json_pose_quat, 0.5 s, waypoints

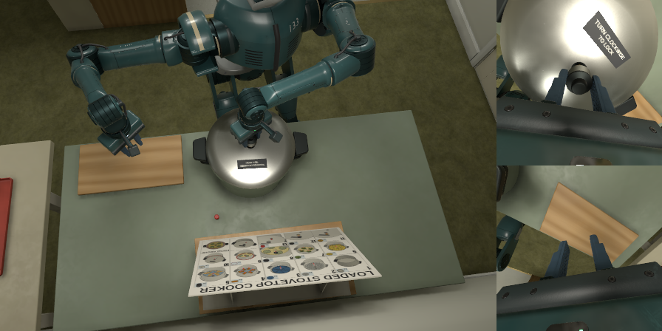R 270 -490 1041, 1 0 -100, 49 -87 1, 34. L 354 -159 1012, 0 0 -100, 28 -96 0, 37. Base. Camera 746 -326 1962, -31 13 -94, 36 93 1
{"right": {"position": [0.270, -0.490, 1.041], "rotation": [0.002, 0.967, 0.253, 0.002], "gripper": 0.034}, "left": {"position": [0.354, -0.159, 1.012], "rotation": [0.001, -0.990, -0.139, -0.002], "gripper": 0.037}, "base": [0.000, 0.000, 0.000]}

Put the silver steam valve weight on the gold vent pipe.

{"right": {"position": [0.269, -0.490, 1.042]}, "left": {"position": [0.354, -0.159, 1.003], "rotation": [-0.003, -0.990, -0.139, -0.001], "gripper": 0.028}}
